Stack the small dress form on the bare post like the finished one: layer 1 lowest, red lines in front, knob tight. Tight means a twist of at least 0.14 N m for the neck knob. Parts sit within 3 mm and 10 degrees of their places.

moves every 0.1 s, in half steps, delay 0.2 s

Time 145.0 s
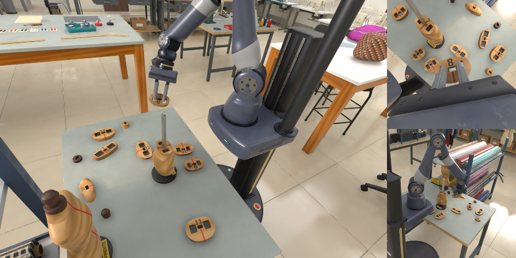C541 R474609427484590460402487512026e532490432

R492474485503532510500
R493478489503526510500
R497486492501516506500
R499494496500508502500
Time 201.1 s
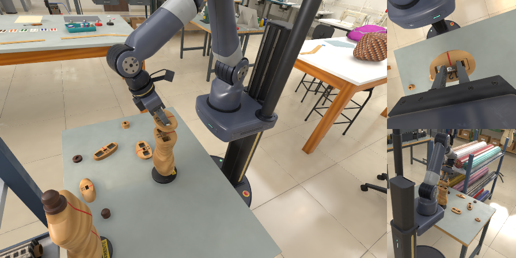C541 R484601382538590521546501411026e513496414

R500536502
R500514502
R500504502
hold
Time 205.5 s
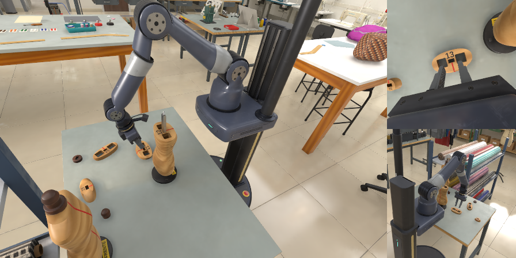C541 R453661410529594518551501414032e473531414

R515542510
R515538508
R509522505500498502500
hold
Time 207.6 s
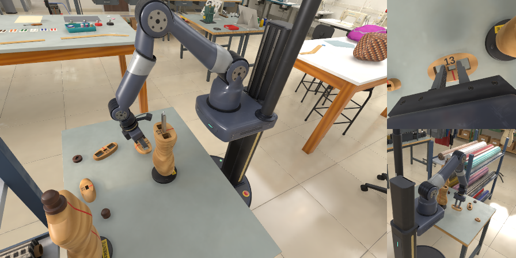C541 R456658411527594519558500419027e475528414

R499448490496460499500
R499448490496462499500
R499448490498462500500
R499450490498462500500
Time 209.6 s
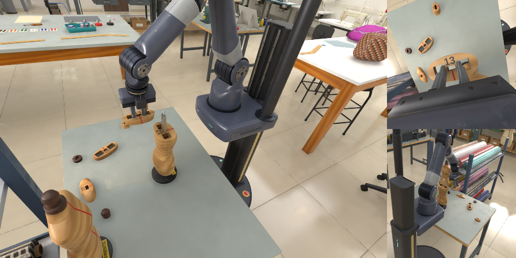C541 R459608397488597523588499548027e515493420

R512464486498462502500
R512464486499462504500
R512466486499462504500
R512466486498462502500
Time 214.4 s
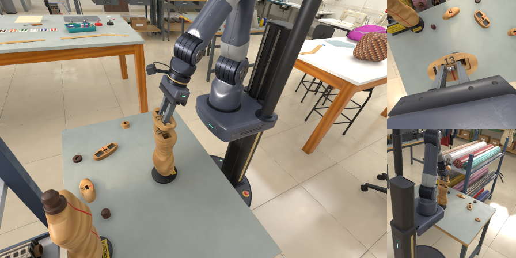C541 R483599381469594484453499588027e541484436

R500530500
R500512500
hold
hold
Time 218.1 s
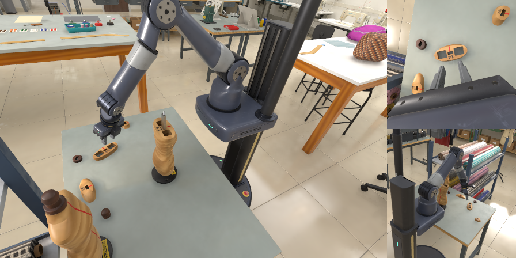C541 R419651403471594519554500584033e479525412

R495516505
hold
hold
hold
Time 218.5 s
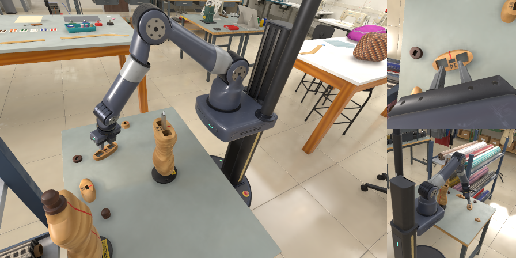C541 R415660405471594520558500581033e473534411

hold
R502498502
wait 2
R497518506
R491538509
R489544511
R491540509
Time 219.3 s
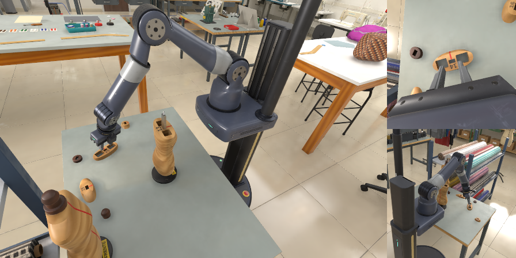C541 R415662405471594520558500581033e472535411

R495524507
hold
hold
hold
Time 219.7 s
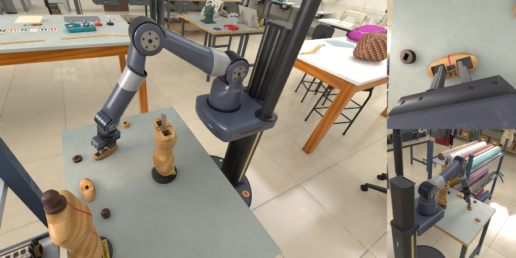C541 R412670407471594520558500581033e469543412

R500498500500500500467
hold
hold
hold
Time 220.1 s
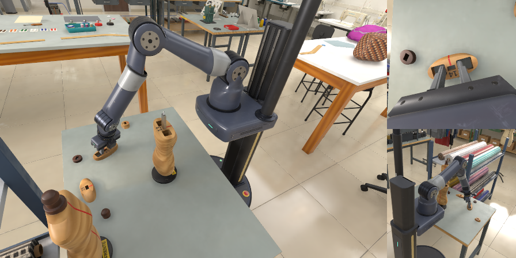C541 R412670407471594520558500581028e469543412

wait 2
R502492502
R502472502
R504448499500502500500
R515430494500514500500
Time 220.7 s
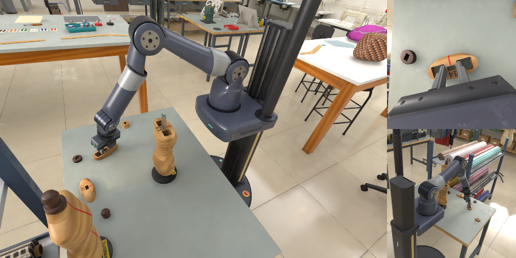C541 R412669407471594520558500581027e469542412

R527420488500528500500
R534426486500536500500
R536438485500536498500
R540442483500538498500
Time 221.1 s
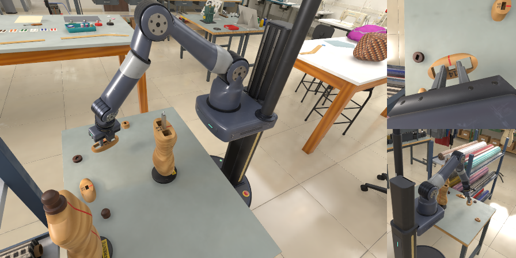C541 R416654405474594524569501572027e475531412

R540442483500538500500
R540440483500538500500
R540442485500540498500
R540442485500540498500
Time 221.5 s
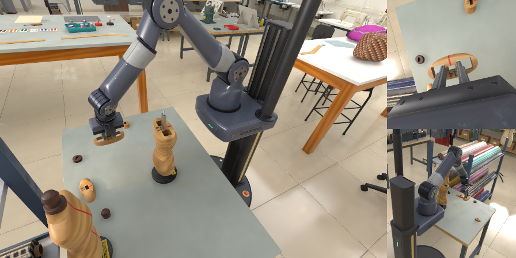C541 R425641401481594530587501550027e482522409

R540442483500538500500
R540442483500538500500
R540442483498538500500
R540442483498538498500
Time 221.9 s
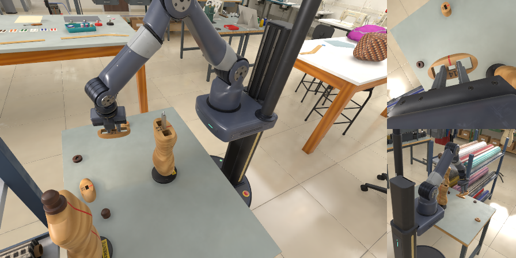C541 R433628397491594533597502523027e489515409

R542442482500538498500
R542442482500538500500
R542442482500538500500
R544442482500538498500
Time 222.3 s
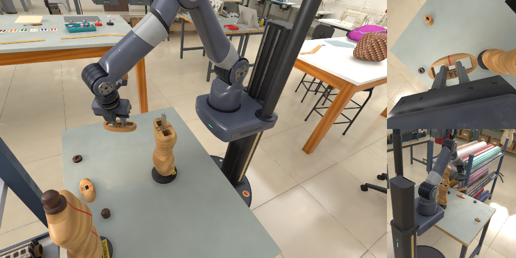C541 R442616393501594534600502494027e496508410

R542442482500538498500
R542442481498538500500
R542442481498538500500
R540442481500538498500
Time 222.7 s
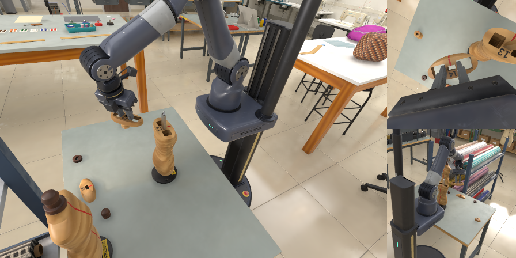C541 R453602388511595531592502462027e504502412

R540442481500538498500
R544444482500538498500
R550448483500538498500
R561456486500538498500
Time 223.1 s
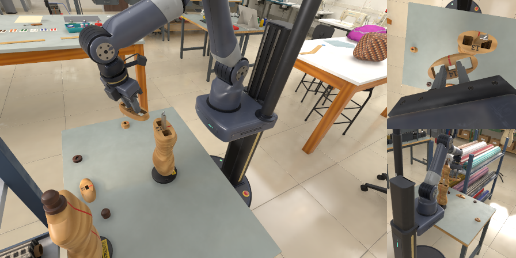C541 R461591384519595527580501440027e509498414

R569466491500538498500
R580478496502538498500
R581492502502536498500
R555514503502524498500
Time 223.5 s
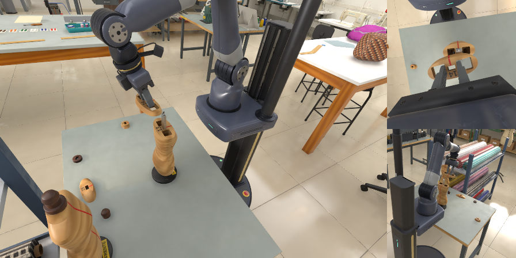C541 R474582381526594520559501419027e517493418

R525530503500510500500
R506526501
hold
hold
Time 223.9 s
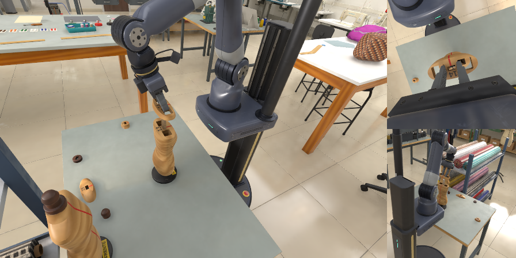C541 R485586381529594517546501411027e522490421

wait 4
R499500504
hold
hold
hold
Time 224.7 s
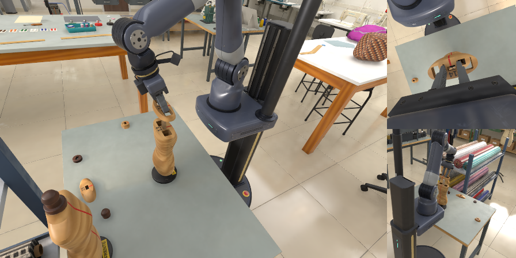C541 R484587382529594516547501412027e522491421

R502500502
R502506502
R502510502
R500510502
R500510502
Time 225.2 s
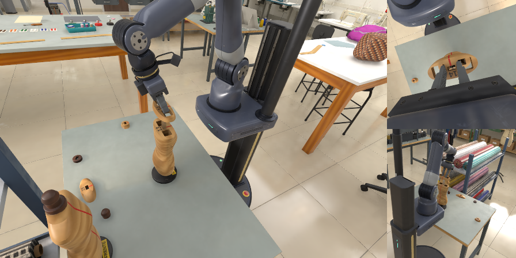C541 R484588382529594516547501412027e522491421

R500510502
R500510502
R500510502
R502510502
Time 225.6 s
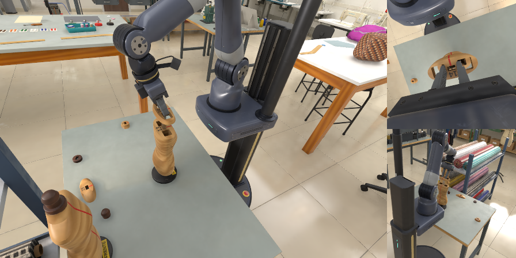C541 R484590381529594516547501412027e521491420

R502508502
hold
hold
hold
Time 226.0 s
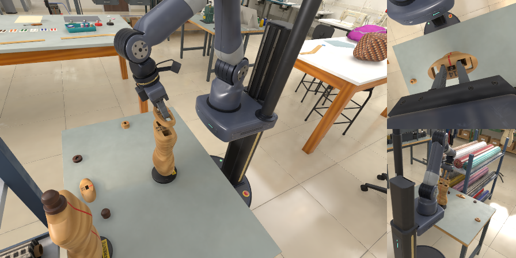C541 R485592382529594517547501412027e520492419

R500516502
R500536502
R500548502
R500548502
R500536502
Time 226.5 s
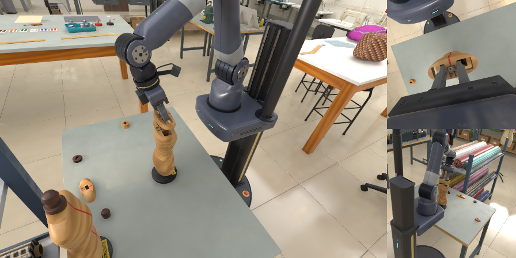C541 R484598381529594517547501412027e517493417

R500524502
R500510502
hold
hold
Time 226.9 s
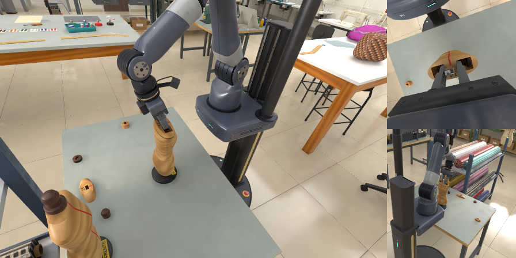C541 R484605381529594516547501412027e515495415

R500500502500500500510
R500500502500500500506
hold
hold
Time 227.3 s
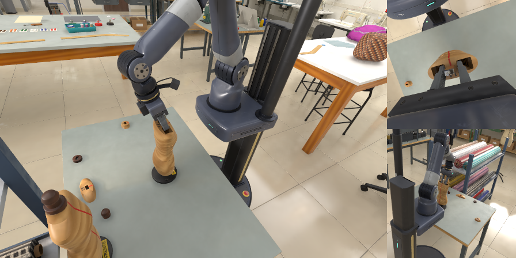C541 R484605381529594517547501412033e515495415

R500498502
R500496502
R498488500
R494478497
R487462496
R483442492
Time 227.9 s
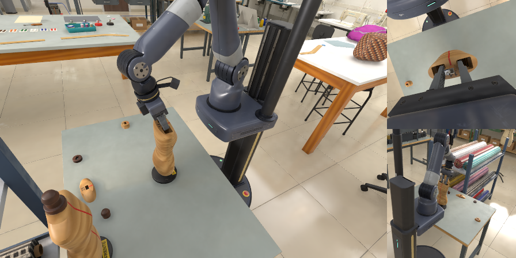C541 R484604381529594517547501412033e515495415

R481436492
R483442492
R487460496
R496482499
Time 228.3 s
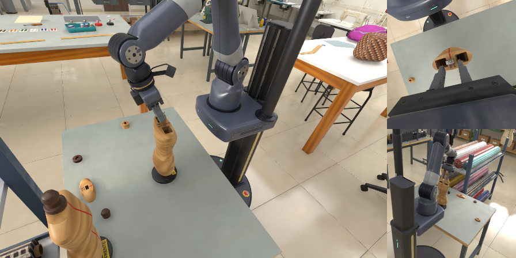C541 R481593380529594516547501412033e517493417

hold
hold
hold
hold
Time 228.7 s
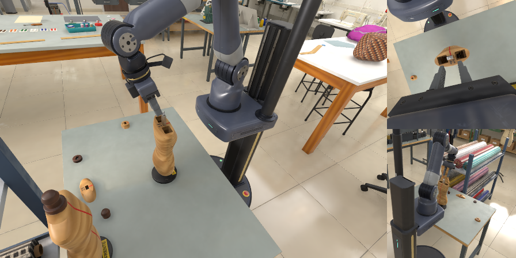C541 R479588379529594517547501412033e518493418

R484514498498490500530
R467528492494478501500
R456540487492470501500
R452546486492466501500
R448548487490464501500
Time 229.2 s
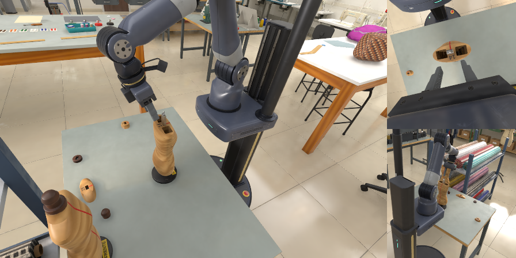C541 R474592377527595517556499417051e515495416

R446550487490462501500
R448550487490462503500
R448552485490464503500
R448550485490464501500
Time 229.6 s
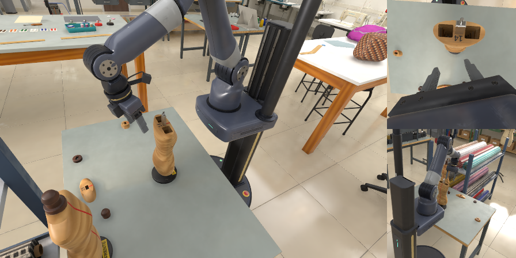C541 R463603374522596518577494436063e506502410

R448550487490464501500
R448550487490464503500
R450550484492462503500
R450548484492462503500
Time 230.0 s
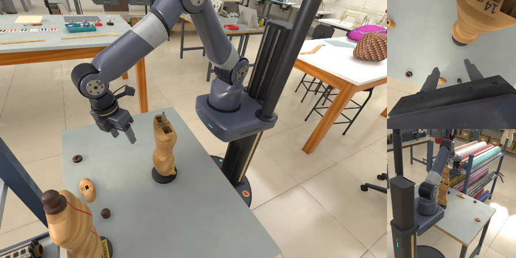C541 R449616370516597516593491463063e496512403

R450548486490464503500
R448550487490464503500
R450550486490464503500
R450550484490464503500
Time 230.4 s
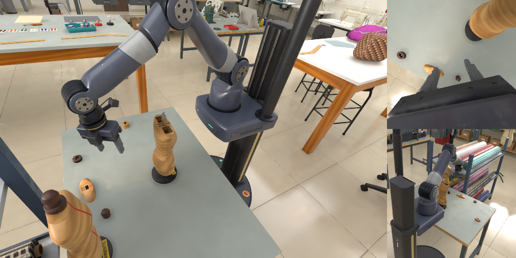C541 R439626366511598515599491488063e490520400

R450550486490464503500
R450552486491462505500
R452552486491464505500
R452550484490464503500
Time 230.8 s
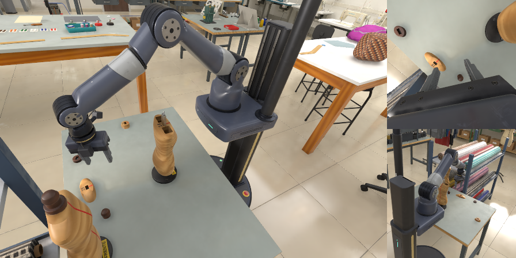C541 R428637363506599510598492516063e483531398

R452550484490464503500
R452554486491464505500
R456558487491466505500
R471558492492476503500
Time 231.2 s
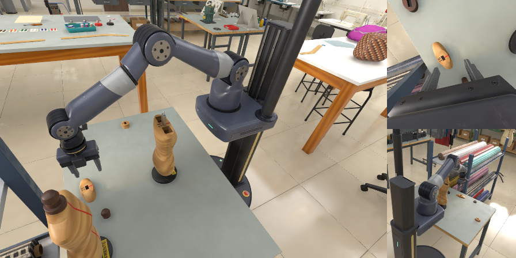C541 R417649359502600505590496543063e477544396

R488552498494488503500
R496530501
R500508500500498500500
hold
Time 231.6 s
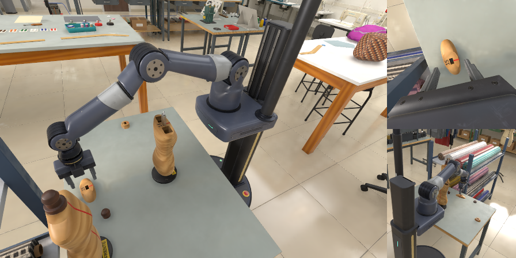C541 R412661357499600501582500557063e472557396

hold
hold
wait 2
R502496502
hold
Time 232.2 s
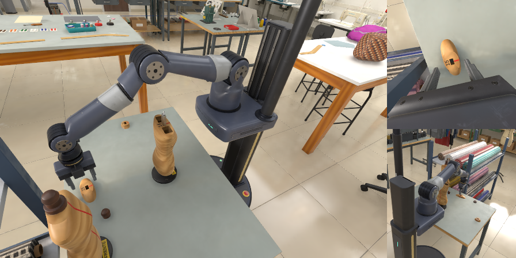C541 R411661357500600501582500557063e472558396

hold
hold
R500520502
R500542502
R500550502
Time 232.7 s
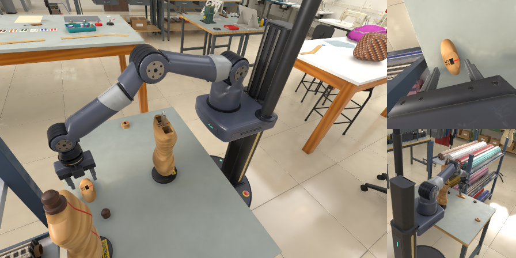C541 R412661357500600501582500557063e472558396

R500542502498502502500
R500524502
hold
hold
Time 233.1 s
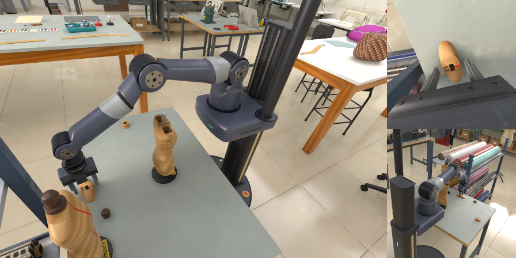C541 R411671357499600501582500557063e471566395

hold
R502498502500500500496
hold
hold
R500498502500500500496
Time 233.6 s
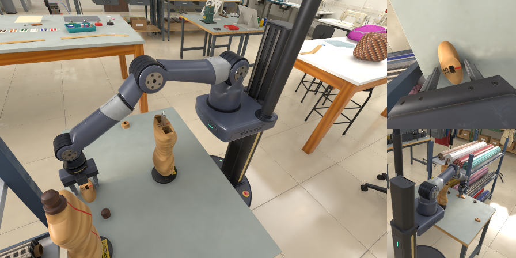C541 R411671357499600500583501556059e471566395

hold
R500498502500500500496
hold
R502500502500500500496
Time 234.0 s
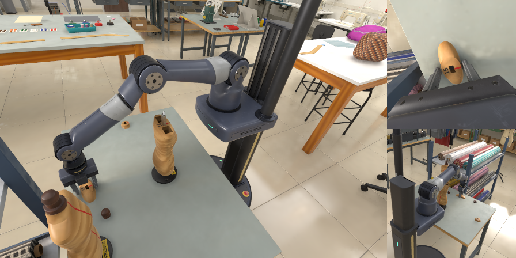C541 R411671357499600501583500556051e471566395

hold
R502500502500500500496
hold
R502498500500498500496
hold
R500498502
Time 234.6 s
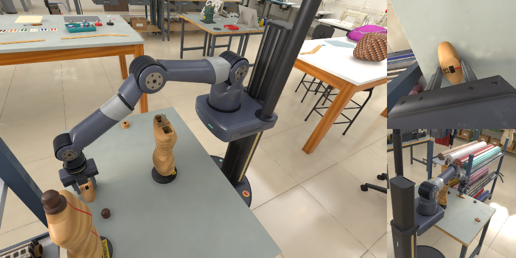C541 R411671357499600501583500556046e471566395

R500496502
R500492502
R500480502
R500464502
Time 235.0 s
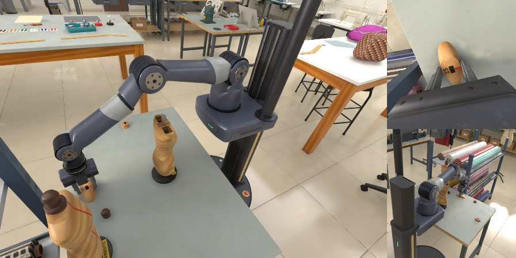C541 R411671357499600501582500557046e471566395

R510442503500502500500
R525420507500502498500
R540408513500502498500
R553408517502504498500
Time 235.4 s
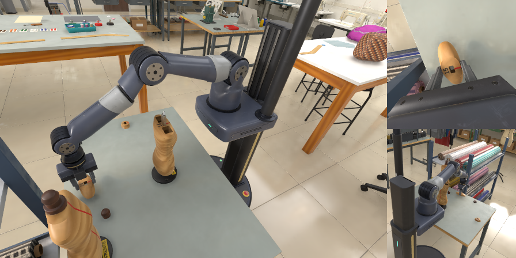C541 R413662357499600501583501556046e472559395

R561410520
R563414520502502498500
R563412520502504498500
R563414520
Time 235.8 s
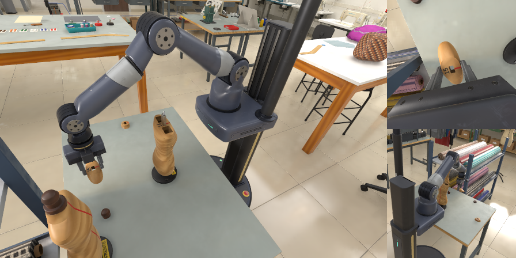C541 R424642361500600501584500555046e479536398

R563416522500502498500
R565414522500504500500
R565416522
R565418522502504498500
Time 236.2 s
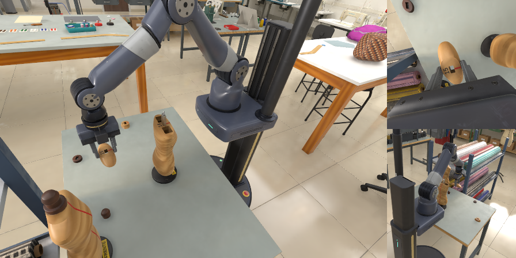C541 R440622366500600501585500552046e494512405

R565416522500504498500
R566416524500504500500
R566416524
R566418524500502500500
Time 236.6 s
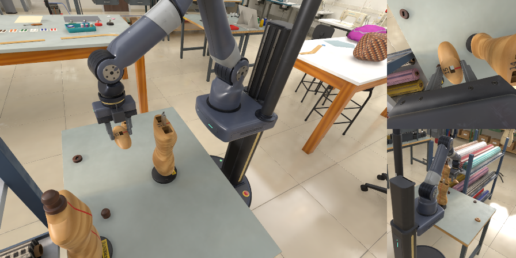C541 R452606370500600501586500550046e505502411

R570424525500504500500
R576430529
R585446531500502498500
R587468535500504500500
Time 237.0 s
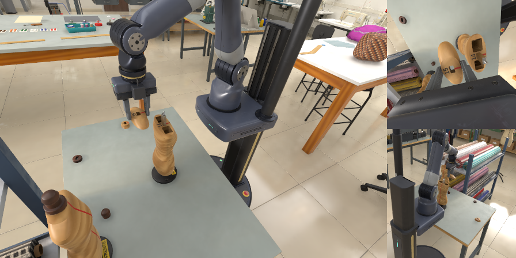C541 R467589375499600501588500548046e521491421

R573494531
R539520517
R511528505500500498500
R500516500
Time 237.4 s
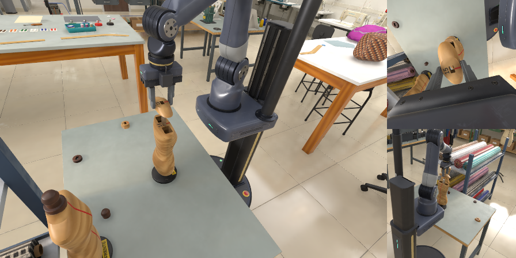C541 R483585381498600501589501546046e536485432

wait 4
R498500502
hold
hold
hold
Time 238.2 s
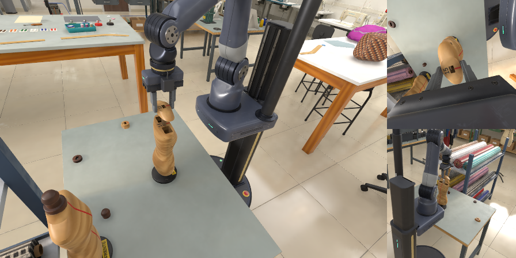C541 R484588381499600501589500546046e535486432

R500502502
R500506502
R500510502
R500512502
R500510502
